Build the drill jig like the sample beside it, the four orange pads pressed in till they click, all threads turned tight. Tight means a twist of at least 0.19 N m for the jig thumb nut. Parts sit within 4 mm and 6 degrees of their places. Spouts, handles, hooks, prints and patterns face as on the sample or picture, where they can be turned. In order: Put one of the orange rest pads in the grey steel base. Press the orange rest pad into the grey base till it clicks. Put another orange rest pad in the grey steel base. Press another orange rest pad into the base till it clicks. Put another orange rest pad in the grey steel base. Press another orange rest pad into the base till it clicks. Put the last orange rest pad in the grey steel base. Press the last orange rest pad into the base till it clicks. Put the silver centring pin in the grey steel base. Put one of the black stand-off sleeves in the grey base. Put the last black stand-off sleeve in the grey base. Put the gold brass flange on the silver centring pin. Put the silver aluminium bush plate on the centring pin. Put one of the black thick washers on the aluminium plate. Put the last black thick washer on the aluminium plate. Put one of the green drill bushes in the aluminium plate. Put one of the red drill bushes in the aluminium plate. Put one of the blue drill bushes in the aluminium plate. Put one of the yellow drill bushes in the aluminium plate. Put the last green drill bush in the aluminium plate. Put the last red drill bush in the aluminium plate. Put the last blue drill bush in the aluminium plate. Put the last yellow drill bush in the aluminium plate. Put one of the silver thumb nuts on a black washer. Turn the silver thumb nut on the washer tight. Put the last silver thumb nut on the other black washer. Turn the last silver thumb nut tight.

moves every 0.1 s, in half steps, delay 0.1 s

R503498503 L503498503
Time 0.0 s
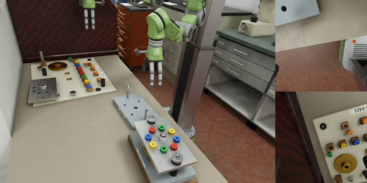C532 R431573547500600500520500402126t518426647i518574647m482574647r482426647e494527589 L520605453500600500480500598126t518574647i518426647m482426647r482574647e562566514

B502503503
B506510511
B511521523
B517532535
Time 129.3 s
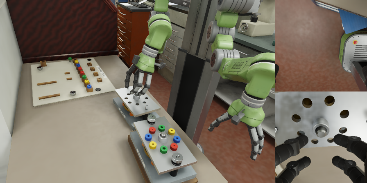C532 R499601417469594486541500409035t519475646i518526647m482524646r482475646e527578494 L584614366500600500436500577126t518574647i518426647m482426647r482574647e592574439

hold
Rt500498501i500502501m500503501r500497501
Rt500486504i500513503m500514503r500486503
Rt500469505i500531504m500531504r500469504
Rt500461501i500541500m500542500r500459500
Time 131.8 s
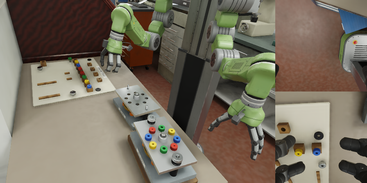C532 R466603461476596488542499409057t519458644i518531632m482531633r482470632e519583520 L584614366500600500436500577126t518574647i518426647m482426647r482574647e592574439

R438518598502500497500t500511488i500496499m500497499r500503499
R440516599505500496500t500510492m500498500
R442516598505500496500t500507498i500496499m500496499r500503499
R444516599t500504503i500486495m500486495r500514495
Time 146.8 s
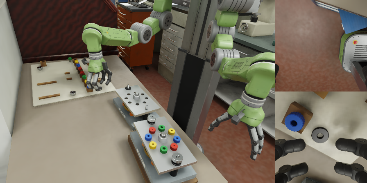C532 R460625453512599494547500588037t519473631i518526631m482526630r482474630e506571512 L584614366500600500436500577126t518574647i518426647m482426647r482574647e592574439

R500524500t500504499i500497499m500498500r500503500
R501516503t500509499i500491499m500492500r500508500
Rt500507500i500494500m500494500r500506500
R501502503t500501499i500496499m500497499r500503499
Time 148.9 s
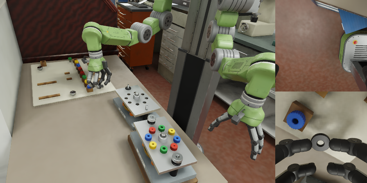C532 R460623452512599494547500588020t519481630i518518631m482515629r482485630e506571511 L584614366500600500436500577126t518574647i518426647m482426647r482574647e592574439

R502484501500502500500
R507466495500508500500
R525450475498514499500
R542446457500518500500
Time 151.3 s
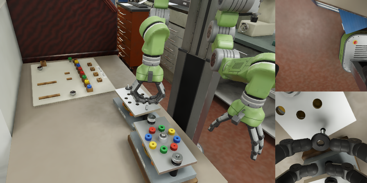C532 R512603396499599488600501495020t519482631i518518631m482512628r482488629e523563477 L584614366500600500436500577126t518574647i518426647m482426647r482574647e592574439

R500512504t499503498i500495498m500502501r500498501
R500502504497500501500
hold
hold
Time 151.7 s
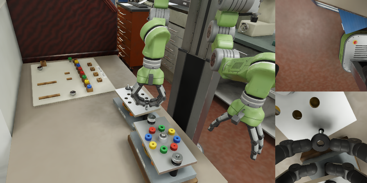C532 R512606396499599487600501494020t518482631i518518631m482514629r482486629e523564477 L584614366500600500436500577126t518574647i518426647m482426647r482574647e592574439

R501508503503500499500
R500516504506500501500
R500516504
R501508503
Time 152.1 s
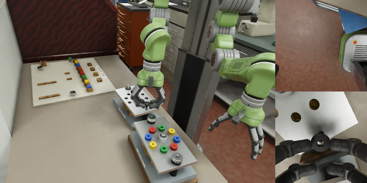C532 R512608396498599490600501494020t518482631i518518631m482514629r482486629e524564477 L584614366500600500436500577126t518574647i518426647m482426647r482574647e592574439

R501508503
R500508504
Re498486499
hold
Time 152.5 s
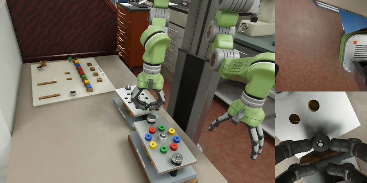C532 R512610396498599490600501494020t518482631i518518631m482514629r482486629e524565477 L584614366500600500436500577126t518574647i518426647m482426647r482574647e592574439

R501498503
hold
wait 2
R501508503
R501516503
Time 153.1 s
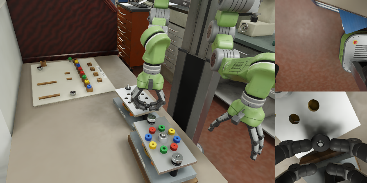C532 R512610396498599490600501494020t518482631i518518631m482514629r482486629e524564477 L584614366500600500436500577126t518574647i518426647m482426647r482574647e592574439

R500518504
R499512502i499496499
Rt500501500i500499500
R501498503t500499500i500501500
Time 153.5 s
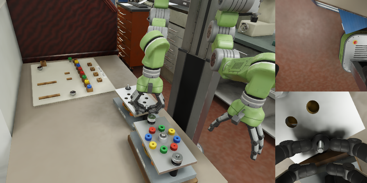C532 R512614396498599490600501494020t518482631i518518631m482514629r482486629e524565477 L584614366500600500436500577126t518574647i518426647m482426647r482574647e592574439

Rt500498500m500502500r500498500
R500496504t500497500i500503500m500503500r500497500
Rt500494500i500507500m500508501r500492501
R501494503t500493500i500508500m500510501r500489501
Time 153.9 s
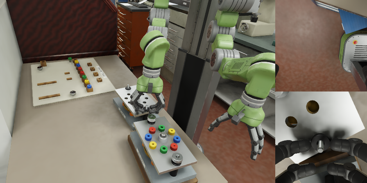C532 R512613396498599490600501494024t518479631i518520631m482516629r482484629e524565477 L584614366500600500436500577126t518574647i518426647m482426647r482574647e592574439

R501486503i500506500m500509501
R501472503
R500456504
R501446503
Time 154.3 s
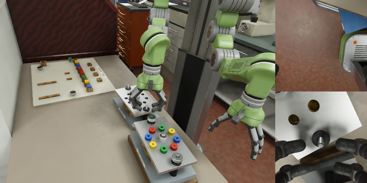C532 R512611396498599490600501494037t518473631i518526631m482525630r482475631e524564477 L584614366500600500436500577126t518574647i518426647m482426647r482574647e592574439

R501454503t501501499
R501470503
R501484503
hold
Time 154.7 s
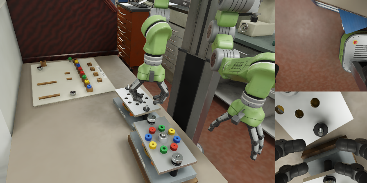C532 R512602396498599490600501494036t519474630i518526631m482526630r482474631e524560476 L584614366500600500436500577126t518574647i518426647m482426647r482574647e592574439

hold
hold
Rt500498502i500502501m500502502r500498502e499488497
Rt500489509i500512510m500512510r500488510
Rt500474516i500529516m500530516r500471516
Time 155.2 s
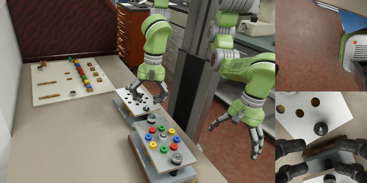C532 R512601396498599490600501494038t519473631i518527632m482527631r482473632e524560476 L584614366500600500436500577126t518574647i518426647m482426647r482574647e592574439

Rt500459514i500537514m500537514r500463514
Ri500532507m500532507r500468507
Rt499479501i500522501m500522501r500478501
Rt499490499i500511499
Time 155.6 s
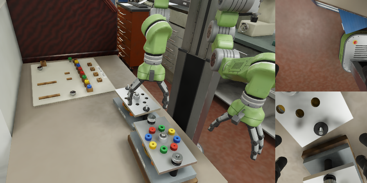C532 R512602396498599490600501494117t519433647i518566647m482566647r482434647e524559476 L584614366500600500436500577126t518574647i518426647m482426647r482574647e592574439

hold
hold
R499490506t500510500i500495500m500494500r500506500
R494482510500502500500t500513500i500489500m500488500r500512500
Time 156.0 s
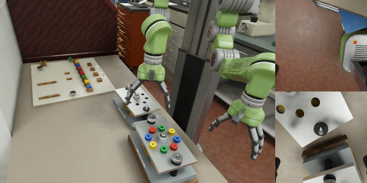C532 R512601396498599490600501494126t518426647i518574647m482574647r482426647e524559476 L584614366500600500436500577126t518574647i518426647m482426647r482574647e592574439

R481478521498504499500t500512500i500488500m500489500
R466480536498506499500t500508499i500489499m500489499r500510499
R453484547498508499500t500506500i500489500m500489500r500511500
R447492553497510501500t500505500i500488500m500489500r500511500
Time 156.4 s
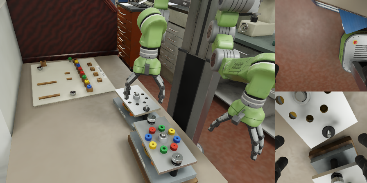C532 R507598400498599489600501491102t518441647i518559647m482559647r482440647e522560479 L584614366500600500436500577126t518574647i518426647m482426647r482574647e592574439

R443498557495516502500t500505500i500488500m500488500r500512500
R443502557495522502500t500506500i500488500m500489500r500511500
R442504559495522502500t500507500i500488500m500489500r500511500
R442508559495520502500t500508500i500488500m500488500r500512500
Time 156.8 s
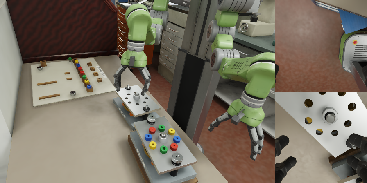C532 R496597411496599485598501479082t518448647i518546647m482546647r482454647e518565488 L584614366500600500436500577126t518574647i518426647m482426647r482574647e592574439

R439508560495516502500t500508500i500488500m500488500r500512500
R438508561497516501500t500509500i500488500m500488500r500512500
R440508562496516503500t500509500i500488500m500488500r500512500
R441510561496516503500t500511500i500489500m500489500r500511500
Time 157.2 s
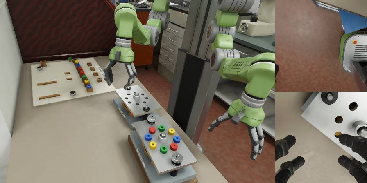C532 R483599423494598482594500467058t518458647i518532647m482533647r482467647e515570497 L584614366500600500436500577126t518574647i518426647m482426647r482574647e592574439

R441510561496516503500t500512500i500495500m500495500r500506500
R439508560496518503500t500512500i500496500m500495500r500505500
R441508561495518502500t500505500m500498500r500502500
R441510561495516502500t500503499i500492498m500491498r500508498
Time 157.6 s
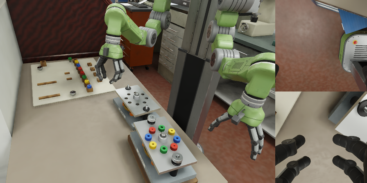C532 R470601435490597480590500456036t518472647i518524647m482524647r482476647e513574506 L584614366500600500436500577126t518574647i518426647m482426647r482574647e592574439

R440510562496516503500t500502500i500499500m500499500r500501500
R441510561497516505500i500498499m500498499r500502499
R441510561495518504500t500506499i500495499m500495499r500505499
R441508561495518504500t500503500i500502500m500502500r500498500
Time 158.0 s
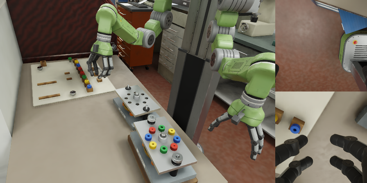C532 R458603447485596478584500446030t518474647i518521646m482521646r482479646e511578513 L584614366500600500436500577126t518574647i518426647m482426647r482574647e592574439

R441508561496518503500i500503501m500503501
R443510560495520504500
R444510558494522506500
R448514556495522504500
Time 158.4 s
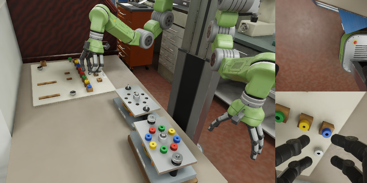C532 R445605459480595476576500435029t518477647i518522646m482522647r482478646e510581518 L584614366500600500436500577126t518574647i518426647m482426647r482574647e592574439

R449516554498516503500
R450522552498510503500
R458528543
R471530532499504502500
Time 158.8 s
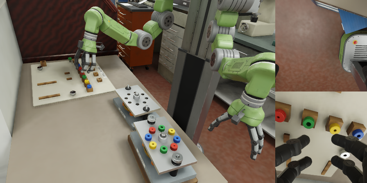C532 R434609470476594477569499428030t518477647i518523647m482523647r482477646e508583522 L584614366500600500436500577126t518574647i518426647m482426647r482574647e592574439

R485526519
R495518509
R501508503499502502500
R502502501
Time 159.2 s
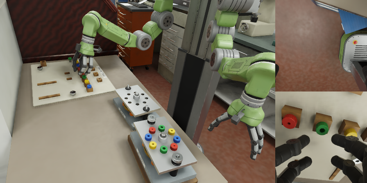C532 R431614473475594477568500427030t518477647i518523647m482523647r482477646e508585524 L584614366500600500436500577126t518574647i518426647m482426647r482574647e592574439

hold
Re501486498
hold
hold
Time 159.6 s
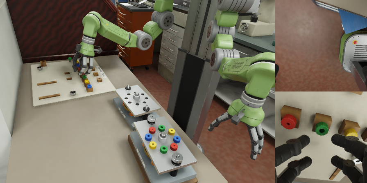C532 R431615473475594477567500426030t518477647i518523647m482523647r482477646e508585524 L584614366500600500436500577126t518574647i518426647m482426647r482574647e592574439

R501510503
R501520503
R502524501
R502520501t500503500i500497500m500497500r500502501
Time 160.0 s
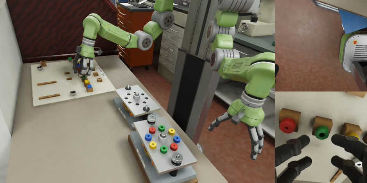C532 R431617473475594477567500426030t518477647i518523647m482523647r482477646e509585525 L584614366500600500436500577126t518574647i518426647m482426647r482574647e592574439

R502514501t500505500i500495500m500495500r500507501
R501508503m500495500r500506500
Rt500505500i500495500m500495500r500506500
Rt500505500i500495500m500495500r500505500
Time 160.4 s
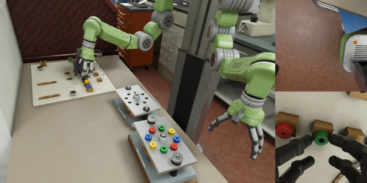C532 R431620473475594477567500426021t518481647i518519647m482519647r482482647e510586525 L584614366500600500436500577126t518574647i518426647m482426647r482574647e592574439

Rt500502500i500499500m500498500r500501500
Rt500504498i500492497m500493497r500507497
Rt500510495i500483493m500485493r500515493
R501496503t500516493i500475488m500478489r500522489
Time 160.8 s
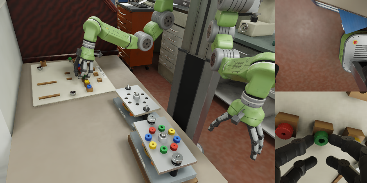C532 R431620473475594477567500426017t518484646i518518647m482513646r482487646e510586525 L584614366500600500436500577126t518574647i518426647m482426647r482574647e592574439

R501484503
R501472503t500515494i500474488m500486494r500514493
R501466503
R501470503
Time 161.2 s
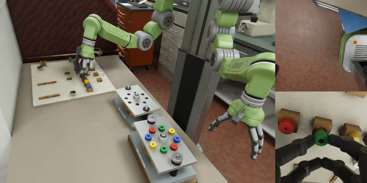C532 R431617473475594476567500426015t518485646i518516646m482506642r482495642e509586525 L584614366500600500436500577126t518574647i518426647m482426647r482574647e592574439

Rt500516493i500476489m500486493r500514493
R500494500
hold
Ri500477490m500488494r500513494
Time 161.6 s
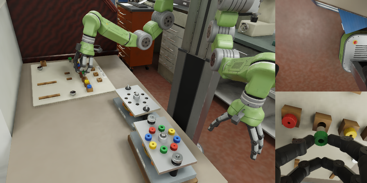C532 R431614473475594477567500426014t518485646i518516646m482505643r482495643e508584524 L584614366500600500436500577126t518574647i518426647m482426647r482574647e592574439

hold
hold
R504482500t500515493i500478490
R512464495
R534450480502502501500
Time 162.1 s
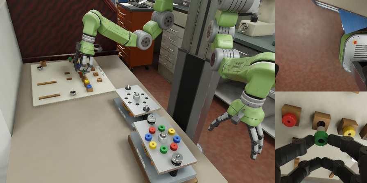C532 R432612472475594476567500426015t518485646i518516646m482505643r482495643e508584524 L584614366500600500436500577126t518574647i518426647m482426647r482574647e592574439

R557448463
R579454450500504500500
R588466442499506502500
R592478439499508502500
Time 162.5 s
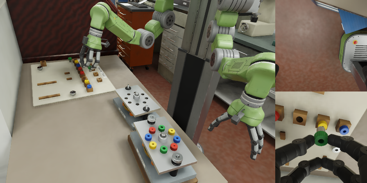C532 R444602464473594478566501425015t518485646i518516646m482505643r482495643e511582522 L584614366500600500436500577126t518574647i518426647m482426647r482574647e592574439

R592484439500506500500
R593488440500504500500
R593488440500504500500
R593490440500506500500
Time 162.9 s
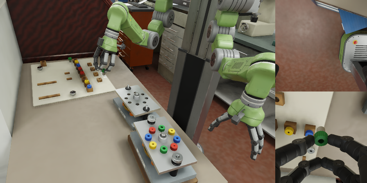C532 R463599451471593479562502422015t518485646i518516646m482505643r482495643e518581519 L584614366500600500436500577126t518574647i518426647m482426647r482574647e592574439

R592488439
R593490437500506500500
R592492439500506500500
R591500441497506501500
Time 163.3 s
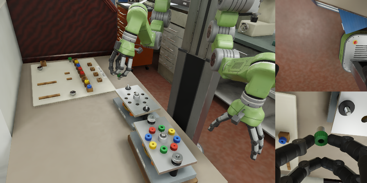C532 R482597438469593481558503419015t518485646i518516646m482505643r482495643e522580513 L584614366500600500436500577126t518574647i518426647m482426647r482574647e592574439

R585506447
R564518460498502499500
R542526475
R519526490
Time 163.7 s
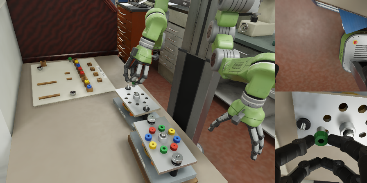C532 R497600428468593482556503417014t518485646i518516646m482505643r482495643e527579506 L584614366500600500436500577126t518574647i518426647m482426647r482574647e592574439

R505520498
hold
R500504504500500500500
hold
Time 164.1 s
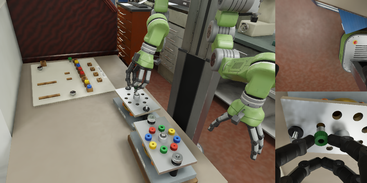C532 R499603427469593481556502417014t518485646i518516646m482505643r482495643e528581506 L584614366500600500436500577126t518574647i518426647m482426647r482574647e592574439

hold
R501502503
R500508504497500501500
R500508504
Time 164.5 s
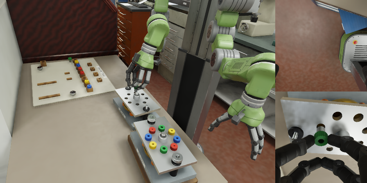C532 R499604427469593481556502417014t518485646i518516646m482505643r482495643e528581506 L584614366500600500436500577126t518574647i518426647m482426647r482574647e592574439

R500508504
R501506503
R501506503
Re501488503
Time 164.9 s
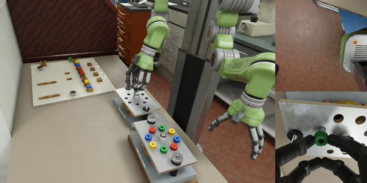C532 R499606427468593480556502417014t518485646i518516646m482505643r482495643e528583507 L584614366500600500436500577126t518574647i518426647m482426647r482574647e592574439

hold
hold
R501498503500500500500
R501500503
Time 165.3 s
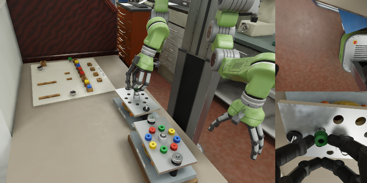C532 R499606427468593481556502417014t518485646i518516646m482505643r482495643e528582508 L584614366500600500436500577126t518574647i518426647m482426647r482574647e592574439

R499504502
R499508502
R501510503
R503510504t500511495i500483493m500491495r500510495
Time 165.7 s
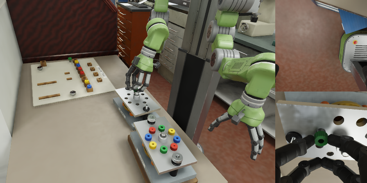C532 R499607427468593481556502417014t518485646i518516646m482505643r482495643e528583508 L584614366500600500436500577126t518574647i518426647m482426647r482574647e592574439

Rt500504499i500494499m500497499r500503499
R500498504t500499500i500501500m500501500r500499500
Rt500499500i500501500m500501500
Rt500498500i500502500m500502500r500498500
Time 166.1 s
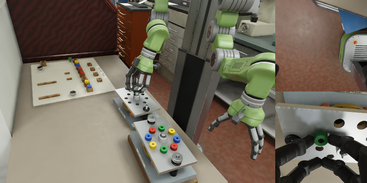C532 R499608427468593481556502417018t518483646i518517647m482507643r482493643e528583508 L584614366500600500436500577126t518574647i518426647m482426647r482574647e592574439

R499496502t500498500m500502500r500498500
R499494502t500497500i500503500m500503500r500497500
R499482502m500505501r500494501
R496468507500502500500i500502500m500508502r500491502
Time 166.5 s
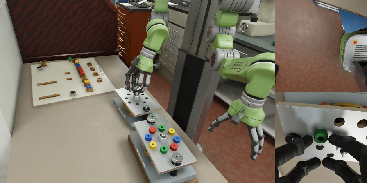C532 R499608427468593481556502417023t518481646i518519647m482509643r482491643e528583508 L584614366500600500436500577126t518574647i518426647m482426647r482574647e592574439

R479456520m500509502r500491502
R459456536500504500500t500498500i500501500m500509502r500491502
R436470553501508498500i500502500m500507502r500493502
R421488566501512498500t500498500m500505501
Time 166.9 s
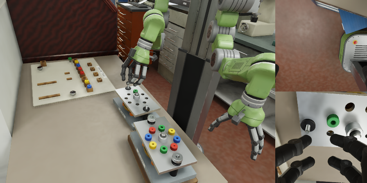C532 R493599432468593481555502416026t518479646i518521647m482519646r482481646e527580509 L584614366500600500436500577126t518574647i518426647m482426647r482574647e592574439

R414502571501514498500
R414510571500514500500
R414514571500512500500
R414516571500510500500
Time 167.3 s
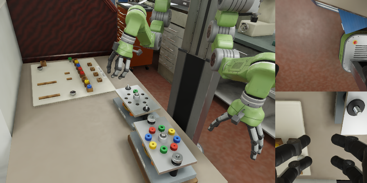C532 R475600446468593484547501412029t518478646i518522647m482522646r482478647e523581515 L584614366500600500436500577126t518574647i518426647m482426647r482574647e592574439

R414516571500510500500
R414518571500512500500
R414516571500512500500
R415516569500510500500
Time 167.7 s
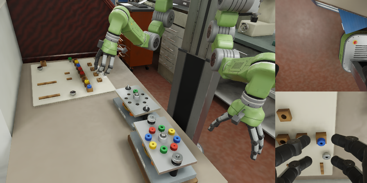C532 R458604460468594486540500408029t518478646i518523647m482522646r482478647e519584521 L584614366500600500436500577126t518574647i518426647m482426647r482574647e592574439

R417516570500510500500
R417518570500512500500
R417518570502512501500
R418520568502512501500
